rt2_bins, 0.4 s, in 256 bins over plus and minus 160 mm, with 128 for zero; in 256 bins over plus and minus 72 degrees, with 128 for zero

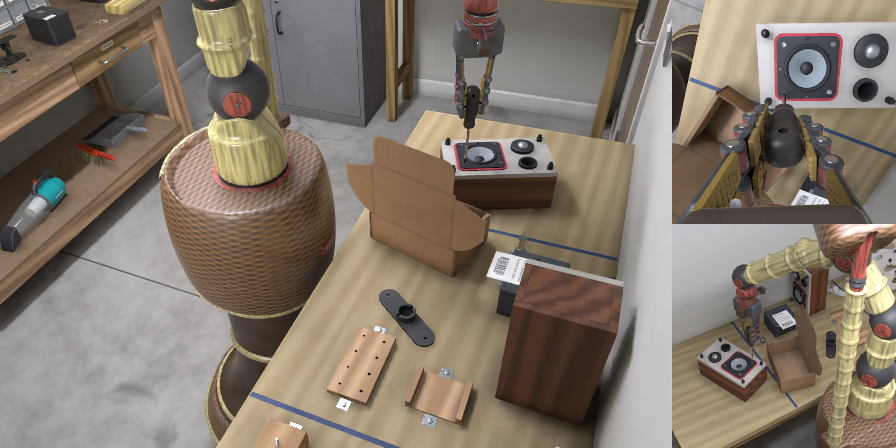R 454 239 270, -1 -1 -100, 91 41 -1, 29. Base. Camera 692 -876 935, -35 66 -66, 91 41 -7

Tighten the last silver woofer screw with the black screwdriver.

0 127 127 121 128 128 130 215 128 128 128
